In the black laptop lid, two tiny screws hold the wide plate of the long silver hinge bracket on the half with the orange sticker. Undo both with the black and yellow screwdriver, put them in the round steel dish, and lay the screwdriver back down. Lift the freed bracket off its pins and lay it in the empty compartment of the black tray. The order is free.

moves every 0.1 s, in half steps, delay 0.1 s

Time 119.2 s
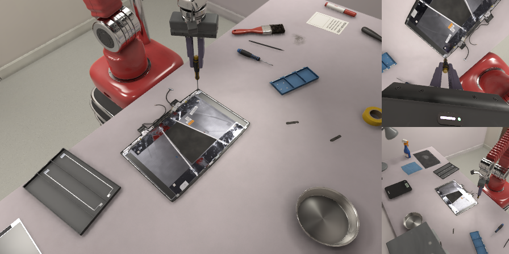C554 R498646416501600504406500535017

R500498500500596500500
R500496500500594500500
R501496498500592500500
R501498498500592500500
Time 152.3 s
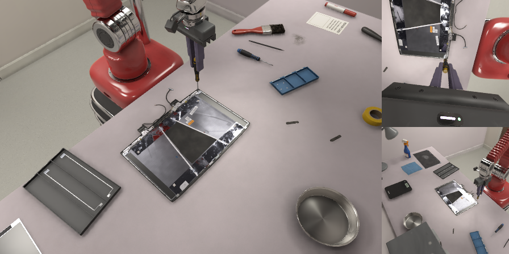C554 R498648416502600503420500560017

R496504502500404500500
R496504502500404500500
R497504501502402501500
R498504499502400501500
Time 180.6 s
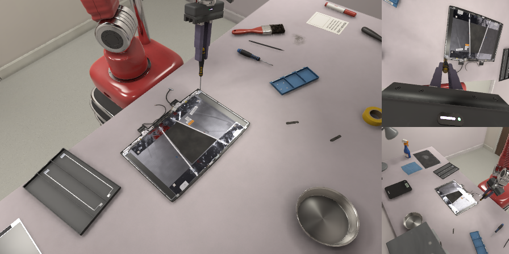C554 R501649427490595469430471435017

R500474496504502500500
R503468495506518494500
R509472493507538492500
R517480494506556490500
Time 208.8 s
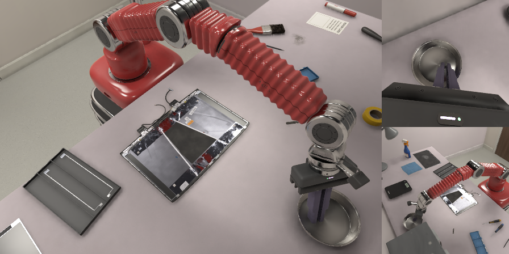C554 R570673300509592462402500479007

hold
hold
hold
hold
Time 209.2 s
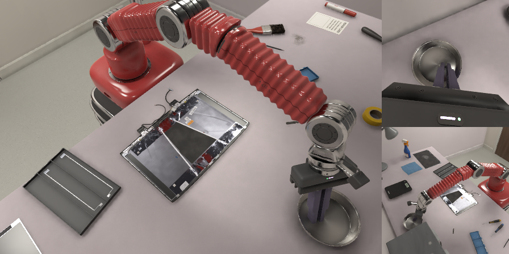C554 R570673300509592462402500479007

hold
hold
hold
hold
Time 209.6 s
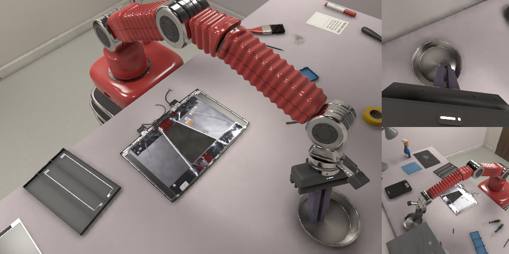C554 R570673300509592462402500479007

hold
R498486503
R495470509
R491442516
R487426527500506500537
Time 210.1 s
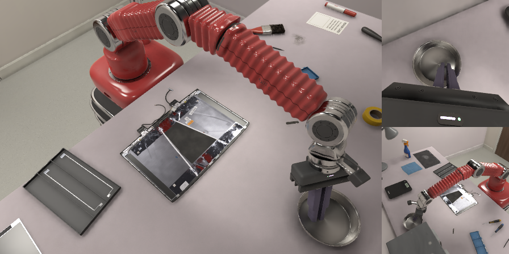C554 R569669301509592462402500479007

R479428555504522498500
R474446584506540497500
R473468605509554496500
R474488612512562495500
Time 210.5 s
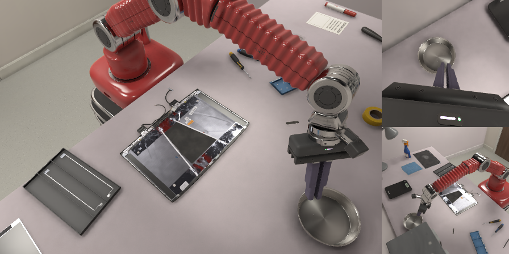C554 R565656315503593463400503500009

R475498615513566494500
R474498617513568494500
R474498619512566495500
R474500619512566495500
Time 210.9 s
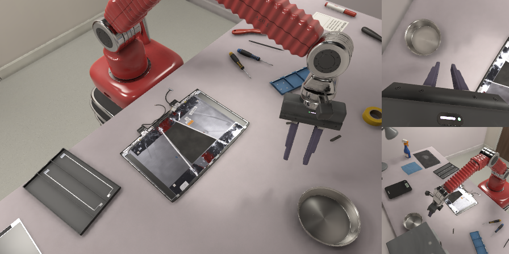C554 R559656339492596473412506547044

R476502620511566493500
R476502620510566492500
R478504621509566493500
R475506622509566493500
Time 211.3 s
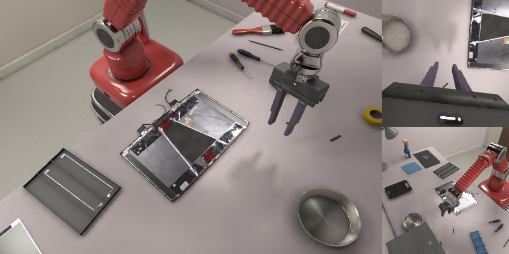C554 R554656365487598484445506583044

R477508623507568492500
R477508623505568491500
R477510623504566493500
R476512625504566493500
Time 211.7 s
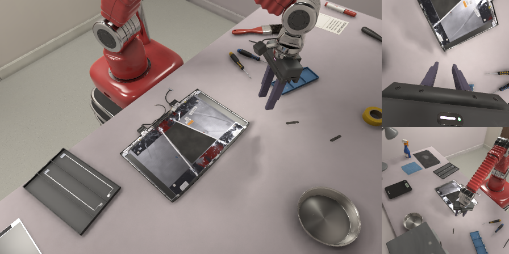C554 R548659391488599494492505600044

R478514624502566492500
R478514624501566491500
R477516623500566493500
R477516623500566493500
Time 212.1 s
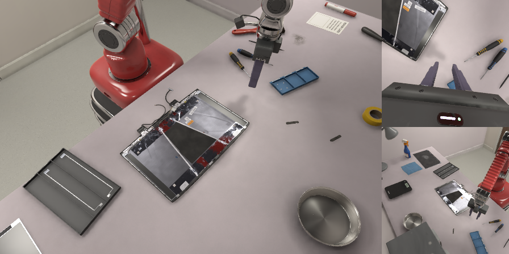C554 R543662418493600499541504591044

R477516623500566493500
R478516621500566493500
R480516609500558493500
R481512591500548496500
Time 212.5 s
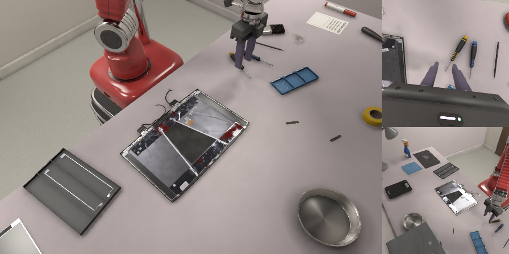C554 R538666444497600499579502561044

R488508565502534497500
R494504538502522497500
R499502518501510498500
hold
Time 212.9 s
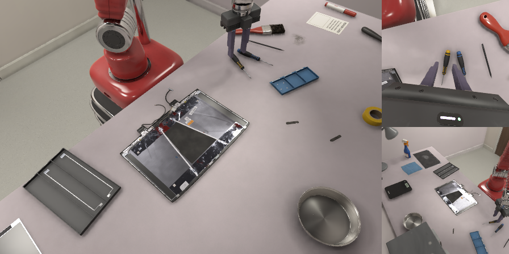C554 R535668456500600500591500541044

hold
R500496500
hold
hold
R499508502500500500485
